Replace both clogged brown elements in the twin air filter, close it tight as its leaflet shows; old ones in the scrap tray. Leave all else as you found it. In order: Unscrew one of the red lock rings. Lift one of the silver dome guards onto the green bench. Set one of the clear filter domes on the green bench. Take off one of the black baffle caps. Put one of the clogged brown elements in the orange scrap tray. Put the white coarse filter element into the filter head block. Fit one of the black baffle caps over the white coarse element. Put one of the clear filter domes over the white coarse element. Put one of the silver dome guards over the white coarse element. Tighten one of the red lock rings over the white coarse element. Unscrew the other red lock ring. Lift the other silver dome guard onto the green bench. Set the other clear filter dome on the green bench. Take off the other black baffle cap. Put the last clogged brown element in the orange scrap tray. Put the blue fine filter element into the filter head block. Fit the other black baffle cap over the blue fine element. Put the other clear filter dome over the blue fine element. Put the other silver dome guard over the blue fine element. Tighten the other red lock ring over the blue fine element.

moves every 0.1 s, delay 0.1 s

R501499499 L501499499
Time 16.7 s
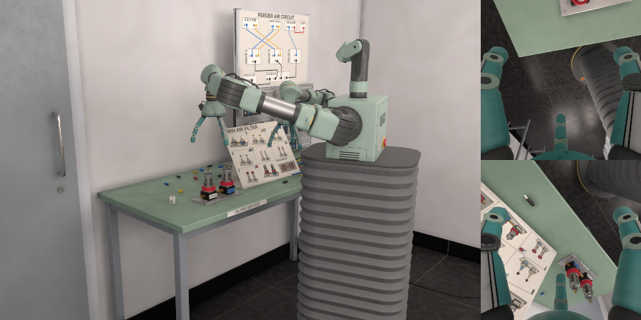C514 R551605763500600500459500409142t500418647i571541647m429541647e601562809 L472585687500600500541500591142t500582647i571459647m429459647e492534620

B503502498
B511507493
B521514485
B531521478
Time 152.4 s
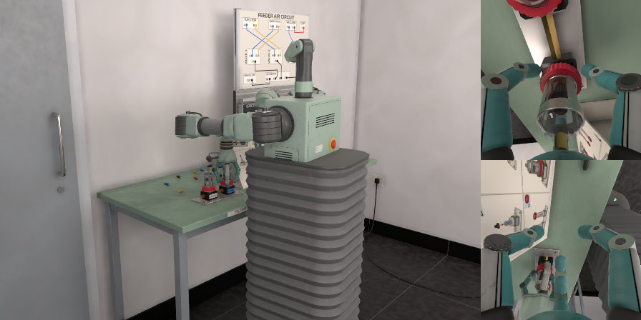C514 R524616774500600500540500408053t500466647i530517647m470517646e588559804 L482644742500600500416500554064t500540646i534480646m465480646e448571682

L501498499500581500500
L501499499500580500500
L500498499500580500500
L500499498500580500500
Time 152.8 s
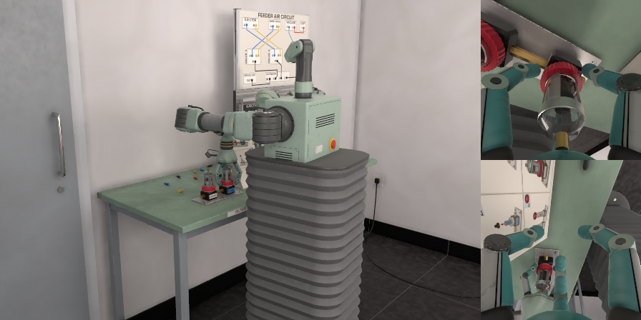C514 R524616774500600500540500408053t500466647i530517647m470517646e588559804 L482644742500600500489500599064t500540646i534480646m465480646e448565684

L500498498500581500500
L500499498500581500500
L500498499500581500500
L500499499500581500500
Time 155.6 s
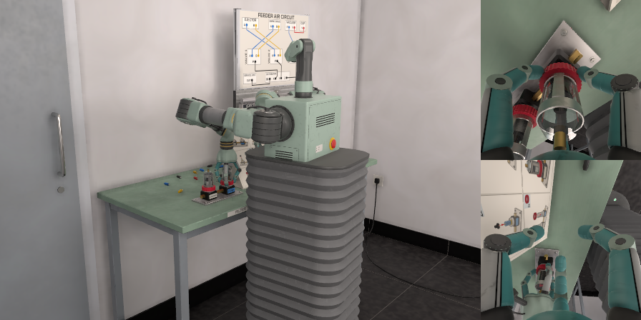C514 R524616774500600500540500408053t500466647i530517647m470517646e588559804 L482644742500600500577500563051t500533646i530483646m471484646e449559685

L500498498500419500500
L500498498500419500500
L500498498500419500500
L500498498500419500500e498521497
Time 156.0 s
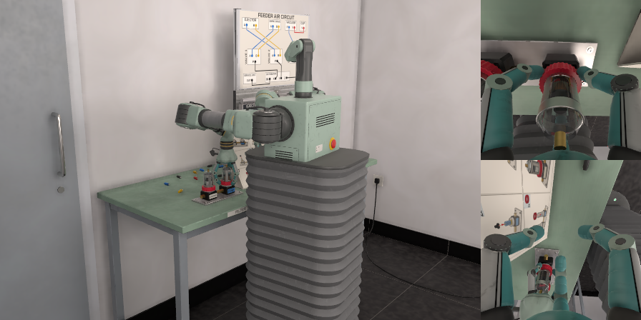C514 R524616774500600500540500408053t500466647i530517647m470517646e588559804 L482644742500600500500500600051t500533646i530483646m471484646e448564684

L500498497500419500500
L500498497500419500500
L500498497500419500500
L501498498500419500500
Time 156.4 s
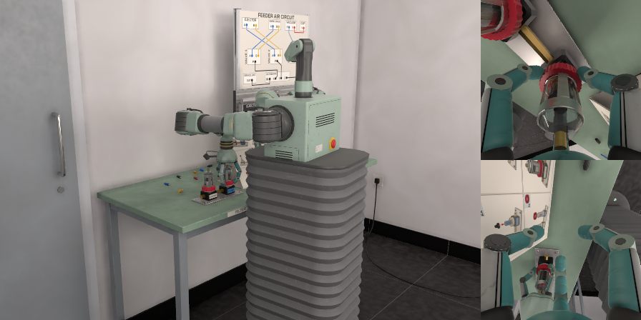C514 R524616774500600500540500408053t500466647i530517647m470517646e588559804 L482644742500600500429500571051t500533646i529483646m470484646e448569683

L501498498500419500500
L501498498500419500500
L501498498500419500500
L501498498500432500500
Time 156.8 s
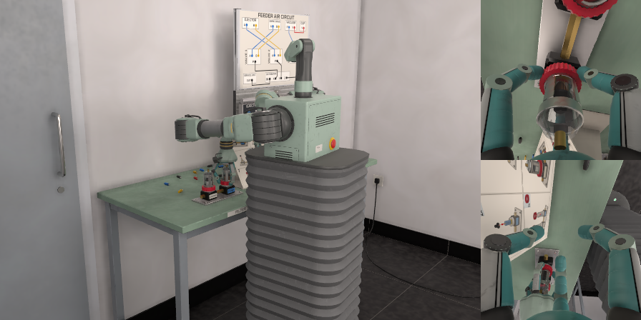C514 R524616774500600500540500408053t500466647i530517647m470517646e588559804 L482644742500600500401500490051t500533646i530483646m471484646e448575682

L501498498500456500500
hold
hold
hold
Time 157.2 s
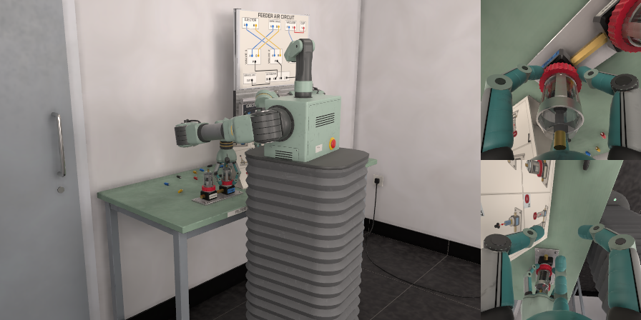C514 R524616774500600500540500408053t500466647i530517647m470517646e588559804 L482644742500600500417500444051t500533646i530483646m471484646e448580681

hold
Lt500482494i477512491m524512490
Lt500494498i492504498m508504498
Lt500501500i501500500m499500500
Lt500502500i502499500m499499500
Lt500503500i503499500m498499500
Lt500503500i503498500m498498500
Li502499500m498498500
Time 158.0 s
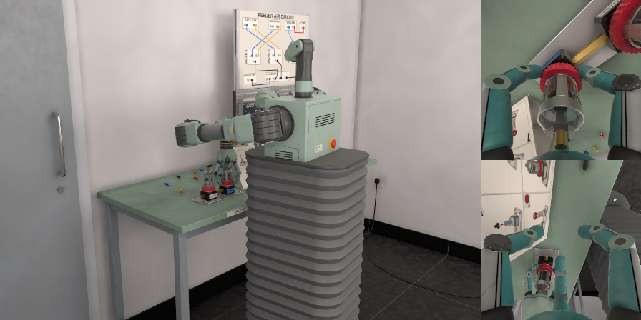C514 R524616774500600500540500408053t500466647i530517647m470517646e588559804 L482644742500600500417500444058t500537646i532481646m467482646e448580681

hold
L500499499500504500500t500502500
L500499499500524500500i501499500m499499500
L500499499500548500500
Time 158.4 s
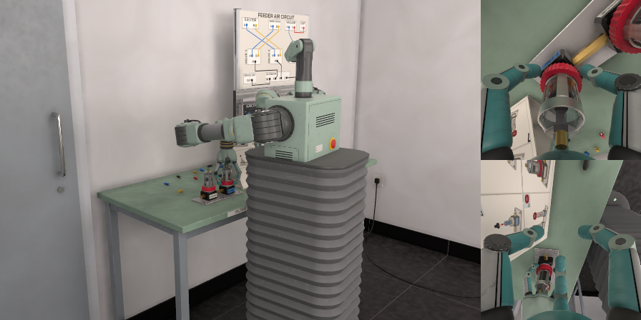C514 R524616774500600500540500408053t500466647i530517647m470517646e588559804 L482644742500600500416500445062t500539646i534481646m466481646e448579681

L500498498500568500500
L500498498501577500500
L500498498501580500500
L500499499500580500500t500501500
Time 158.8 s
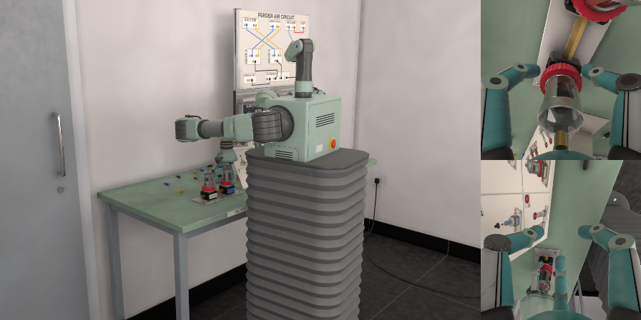C514 R524616774500600500540500408053t500466647i530517647m470517646e588559804 L482644742500600500400500502063t500540646i534480646m465480646e448574682

L500498499500580500500
L501498499500580500500
L501498498500581500500
L501499498500581500500e502486503
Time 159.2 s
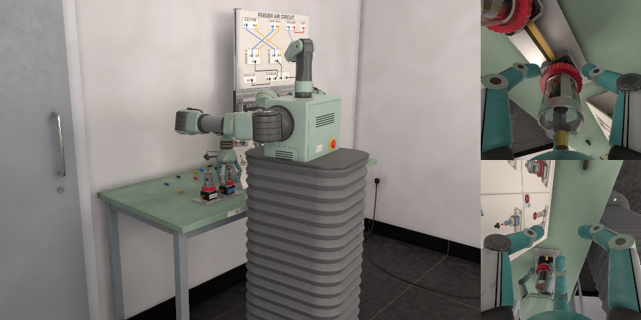C514 R524616774500600500540500408053t500466647i530517647m470517646e588559804 L482644742500600500438500578064t500540646i534480646m465480646e448567683

L500499498500581500500
L500499498500580500500
L500498499500580500500
L500498499500581500500
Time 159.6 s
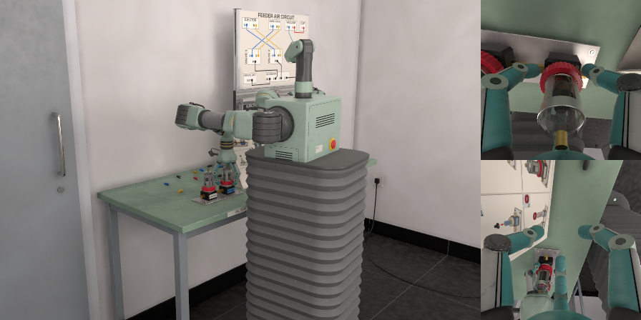C514 R524616774500600500540500408053t500466647i530517647m470517646e588559804 L482644742500600500532500595064t500540646i534480646m465480646e449561685

L500498499500581500500
L500499498500581500500
L500499498500581499500
L500499498500581499500
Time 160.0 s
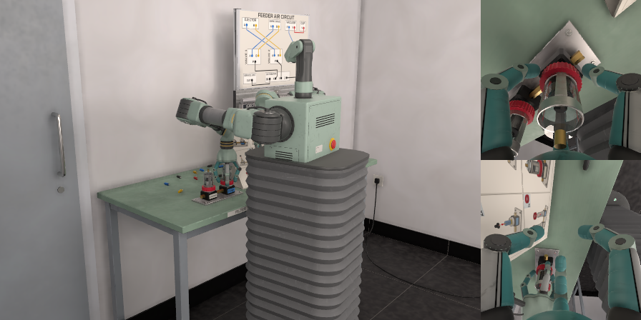C514 R524616774500600500540500408053t500466647i530517647m470517646e588559804 L482644742500600500590500545064t500540646i534480646m465480646e450558686

L500499499500580500500
L500498499500580500500
L501498499500581500500
L501498499500577500500t500497500i497502500m503502500
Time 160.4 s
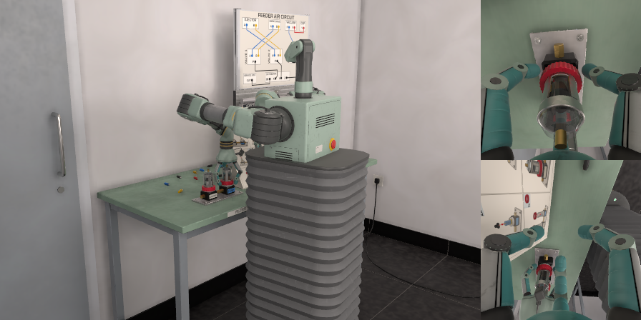C514 R524616774500600500540500408053t500466647i530517647m470517646e588559804 L482644742500600500591500459064t500540646i534480646m465480646e451554686

L501498499500556500500t500491500m504502500
L500499498500532500500t500496500i496502500m504502500
Lt500496500i497502500m504502500
Lt500501500i497502500m500499500
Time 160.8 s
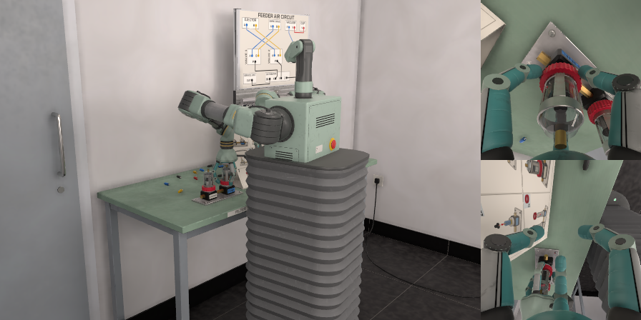C514 R524616774500600500540500408053t500466647i530517647m470517646e588559804 L482644742500600500543500410056t500535646i531482646m468482646e453552687

Lt500496499i495503499m506503498
Lt500485495i481511493m520511492
Lt500474490i469518485m532518484
L500499498500496500500t500471488i466520481m535520481
L500498498500475500500
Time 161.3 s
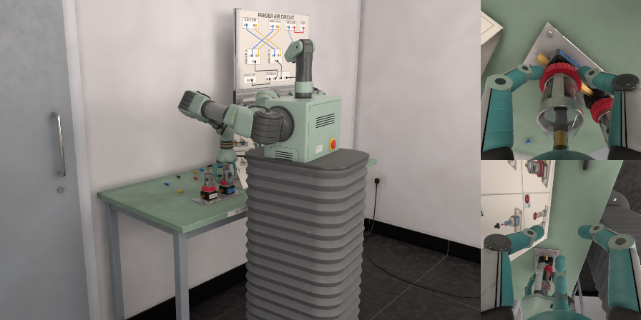C514 R524616774500600500540500408053t500466647i530517647m470517646e588559804 L482644742500600500541500409051t500533646i529483646m471483646e452552687

L500498498500451500500m533520482
L500498499500432500500t500473489i467518482m531521483
L500498498501424500500t500474489i468518483e496512498
L500498498500421500500
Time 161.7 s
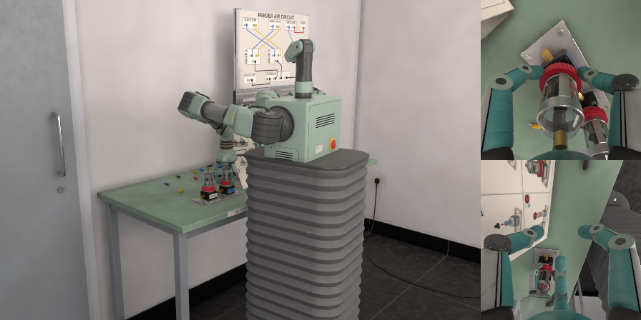C514 R524616774500600500540500408053t500466647i530517647m470517646e588559804 L482644742500600499580499441051t500533646i529483646m471483646e452554687

L500498498500420500500m530520484
L500498498500419500500
L500498498500419500500
L500498498500419501500
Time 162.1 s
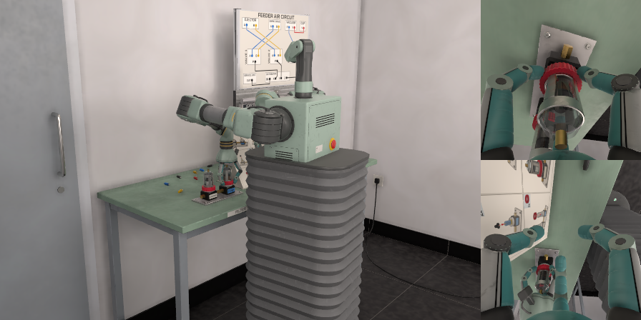C514 R524616774500600500540500408053t500466647i530517647m470517646e588559804 L482644742501600500597500524051t500533646i529484646m471483646e450557685

L500498498500419500500i468517483
L500498498500419500500e497517498
L500498498500419500500
L500498498500419500500
